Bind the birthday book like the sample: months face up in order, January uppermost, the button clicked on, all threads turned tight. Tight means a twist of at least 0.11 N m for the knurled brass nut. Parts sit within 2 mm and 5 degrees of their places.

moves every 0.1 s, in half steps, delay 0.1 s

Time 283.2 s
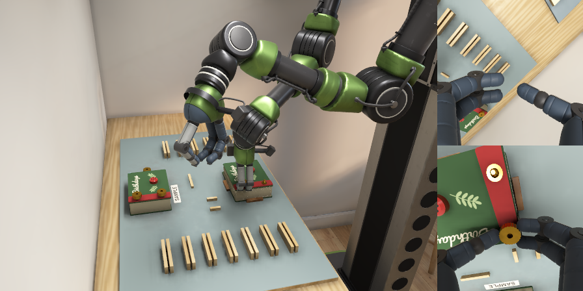C529 R518654468501600499529499404019t500480629i512517630m488515630e572569517 L492595401492598480441479422015t500517629i512484631m488484631e588572438

R502498502500356502500t500499499
R502500502500354502500t500500499
R502500502498354502500t500501500i500502500m500503500
R502498502498354502500m500503501
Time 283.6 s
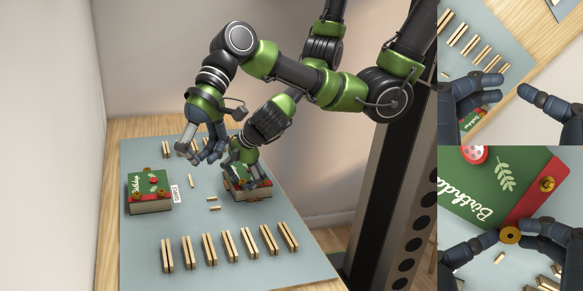C529 R518654468502600500592499461021t500479628i512518630m488517630e581575529 L492595401492598480441479422015t500517629i512484631m488484631e588572438

R502498502498360502500t500502501i500496500m500497501
R500498502497384504500t500504501m500496501
R498498502497414504500m500495500
R498498502498452502500t500500501i500500501m500499500
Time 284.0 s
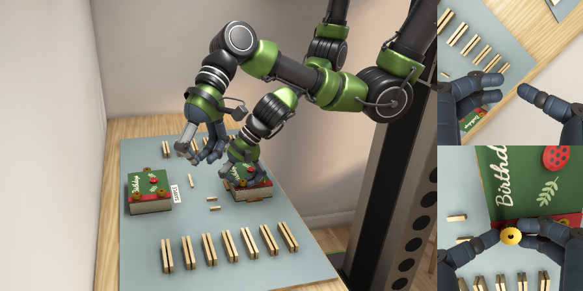C529 R518654468501600501594499533017t500481630i512516631m488515631e587577539 L492595401492598480441479422015t500517629i512484631m488484631e588572438

R500498500498478502500t500503497i500497498m500497498
Rt500507495i500494497m500494497
Rt500511493i500491495m500492495
Rt500509495
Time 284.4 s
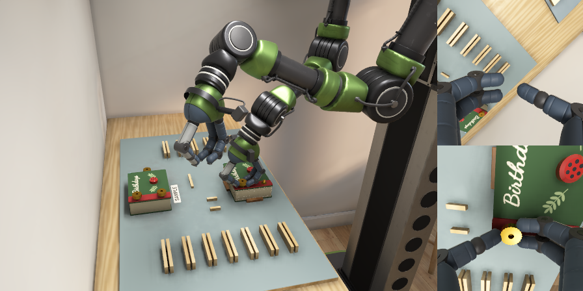C529 R518654468500600500591500542015t500483628i512516630m488514630e588577540 L491595401492598480441479422015t500517629i512484631m488484631e588572438

R502498502500504500500t500509495i500491496m500492496
R502498502500522500500
R502498502500546500500
R502498502500582498500
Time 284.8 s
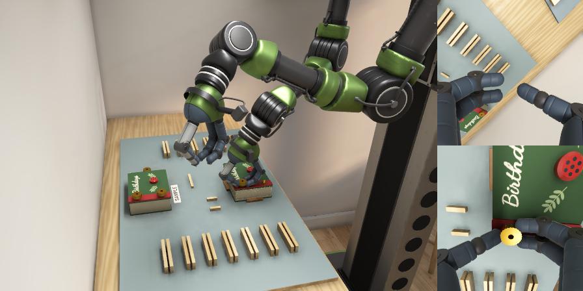C529 R518654468500600500595500531015t500483628i512515630m488514630e587577539 L491595401492598480441479422015t500517629i512484631m488484631e588572438

R502498502500614498500
R502498500502636500500
R502498500502644502500
R502498500502646502500
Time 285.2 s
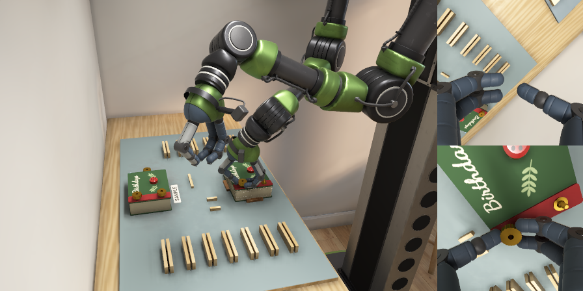C529 R518654468501600499591499458014t500483628i512515630m488514630e582575529 L491595401492598480441479422015t500517629i512484631m488484631e588572438

R502498500502646500500
R502496500502646500500
R502496500502640498500
R502496502502616498500
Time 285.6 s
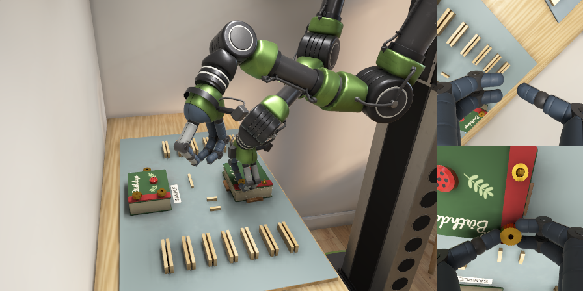C529 R519654468500600499525499403014t500483628i512515630m488514630e572569517 L491595401492598480441479422015t500517629i512484631m488484631e588572438

R502496502502582498500t500507497i500494498m500495498
R502496502500530498500t500502499i500498499m500498499
R502498500498478500500t500499500i500501500m500501500
R502498500498424500500t500498500i500502500m500502500
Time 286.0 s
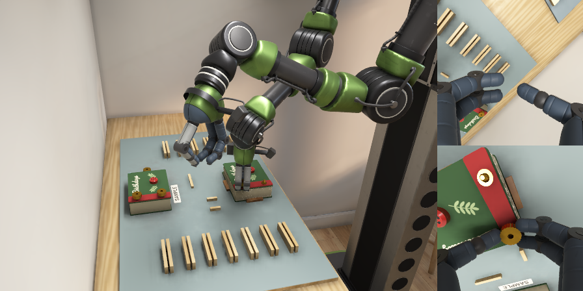C529 R518654468500600500498500400017t500481629i512516630m488514630e568567514 L491595401492598480441479422015t500517629i512484631m488484631e588572438

R502498500498386500500t500498500i500502500m500503500
R502498502500364500500t500499499
R500500502500356502500
R502500502500354502500
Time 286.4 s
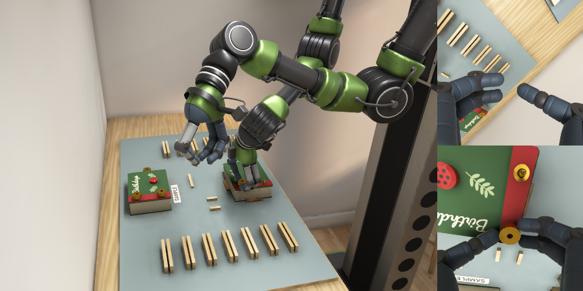C529 R518654468501600499567499425021t500479628i512517631m488517630e577572523 L492595401492598480441479422015t500517629i512484631m488484631e588572438

R502498502500354502500
R502498502500356502500i500502499m500502499
R502498502498360502500t500502501i500496500m500496500
R500498502498384502500t500503501
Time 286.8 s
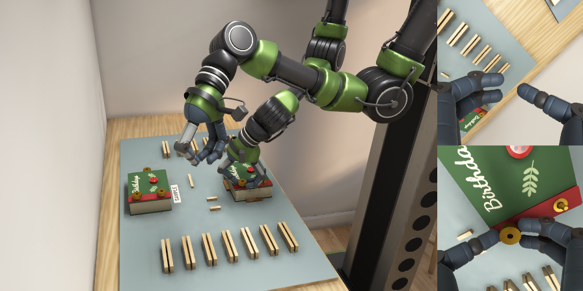C529 R519654468502600501600498504021t500480628i512518630m488518630e585576536 L492595401492598480441479422015t500517629i512484631m488484631e588572438

R500498500495418503500
R500498500498472502500t500499500i500499500m500501500
R500500500498524500500t500503498i500497498m500498498
R502500502500576500500t500507496i500494497m500495497
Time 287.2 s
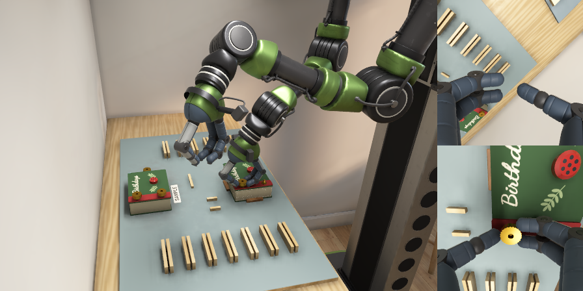C529 R518653468501600500595499531018t500480629i512516631m488516630e587577539 L492595401492598480441479422015t500517629i512484631m488484631e588572438

R502500502500614500500t500509495i500493496m500493497
R502498500502636500500t500507497i500495498m500494498
R500498500502644500500t500507497i500495498
R500496500502646500500t500508496i500494497m500494497
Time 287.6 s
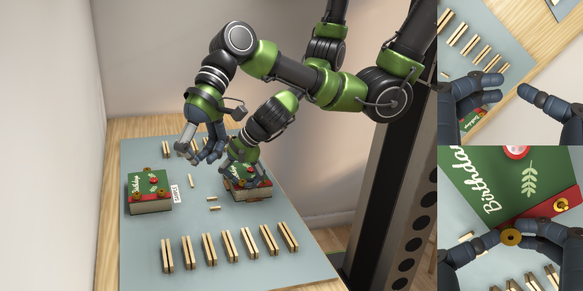C529 R519654468501600499591498459015t500482628i512514630m488514630e582575530 L491595401492598480441479422015t500517629i512484631m488484631e588572438

R500496500502646500500m500493497
R502498500502646500500
R502496500504642499500
R502496502504618499500
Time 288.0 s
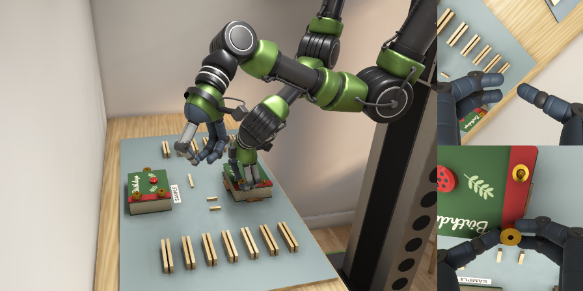C529 R519654468500600499526499403015t500482628i512514630m488514630e572569517 L492595401492598480441479422015t500517629i512484631m488484631e588572438

R500496502502584498500t500506497i500495498m500495498
R500496502502530498500t500502499i500498499m500498499
R502496502500478498500t500499500i500501500m500501500
R502498502500424498500t500498500i500502500m500502500
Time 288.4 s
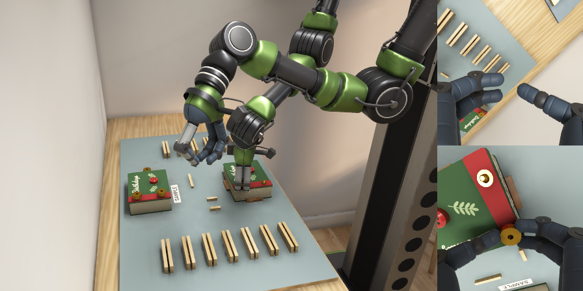C529 R518654468500600500498500400017t500481628i512515630m488515630e568566514 L491595401492598480441479422015t500517629i512484631m488484631e588572438

R502498500498386500500t500498500i500502500m500502500
R502498502500364500500m500502500
R502498502500356500500
R502498502500354502500
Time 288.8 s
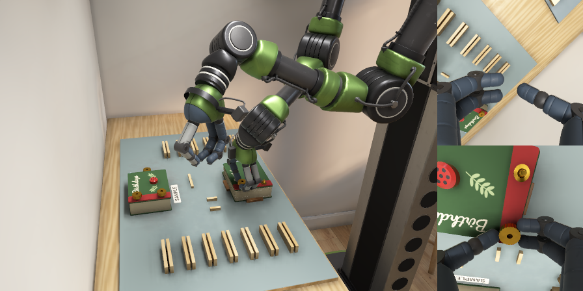C529 R518654468501600500567499425021t500479629i512517630m488517630e577572523 L492595401492598480441479422015t500517629i512484631m488484631e588572438

R502500502500354502500i500501500m500501500
R504500503498356502500t500502500i500502500m500502500
R502498502498360502500t500503501i500496501m500496501
R500498502498384502500t500501501
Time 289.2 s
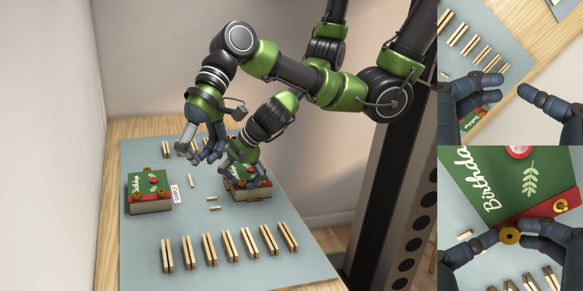C529 R519654468502600501600498504021t500480629i512517630m488518630e585576536 L492595401492598480441479422015t500517629i512484631m488484631e588572438

R500498500497418504500t500498500i500495500
R500498500498472502500t500501500i500499500m500500499
R500498502498524500500t500505498i500497498m500497498
R502500502498578498500t500510495i500493496m500494496
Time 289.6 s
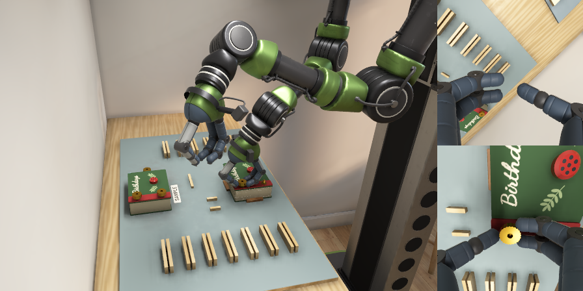C529 R518653468500600500595500531018t500480629i512515632m488515631e587577539 L492595401492598480441479422015t500517629i512484631m488484631e588572438

R502500502500614498500t500511494i500491495m500492496
R502500502502636500500
R500498502502644502500t500510495
R502498502502646502500m500492496
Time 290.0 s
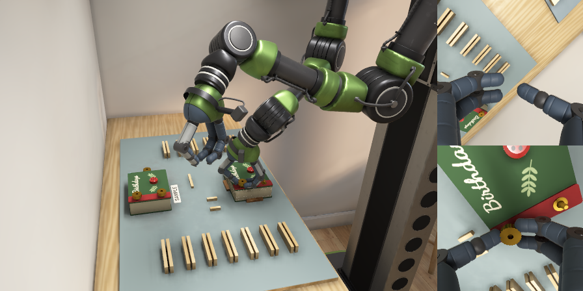C529 R518654468501600499591498458014t500482628i512514630m488514630e582575530 L491595401492598480441479422015t500517629i512484631m488484631e588572438

R502496502502646500500
R502496502502646500500
R502496502502640498500
R502496502502616498500
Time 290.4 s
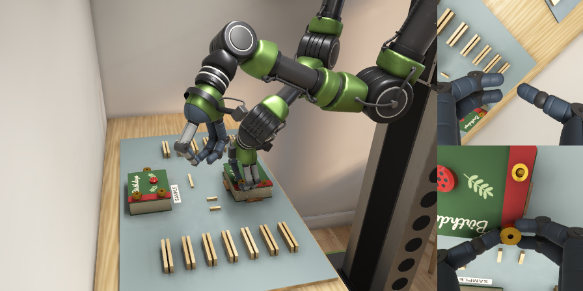C529 R518654468500600499525499403014t500482628i512514630m488514630e572569517 L491595401492598480441479422015t500517629i512484631m488484631e588572438

R502496502502582498500t500507497i500494497m500494498
R502496502502528500500t500502499i500498499m500498499
R502496502500478500500t500499500i500501500m500501500
R502498500500424500500t500498500i500502500m500502500
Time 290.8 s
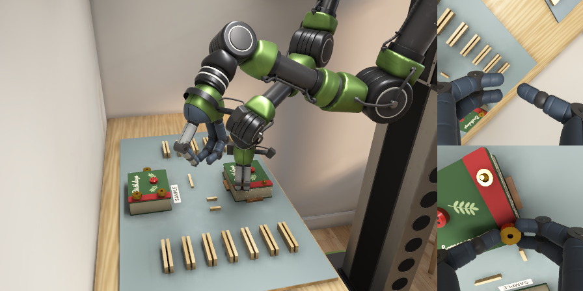C529 R518654468500600500498500400016t500481629i512515631m488514630e568567514 L491595401492598480441479422015t500517629i512484631m488484631e588572438

R502498500498386500500t500498500i500503500m500503500
R502498502500364500500
R500498502500356502500t500499499
R500500502500354502500
